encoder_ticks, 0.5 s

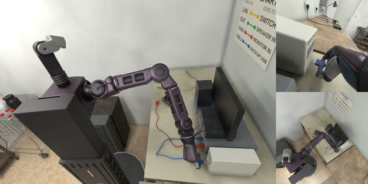R joints 134 76 93 91 -19 4 -43, -182 -610 911, -13 -39 -91, -96 26 2, 6, tips 14 25 91, 15 49 94, 5 38 53, -9 36 47, -18 35 43. Torso joints 710. Base. Camera -499 -464 1632, 77 15 -62, 5 -98 -18
3578,2914,3108,3087,1827,2094,1556,6,14,25,91,15,49,94,5,38,53,-9,36,47,-18,35,43,710,0,0,2048

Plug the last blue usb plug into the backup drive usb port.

3552,2919,3137,3063,1829,2124,1571,0,14,30,88,17,40,89,5,38,53,-9,35,47,-18,35,43,710,0,0,2048
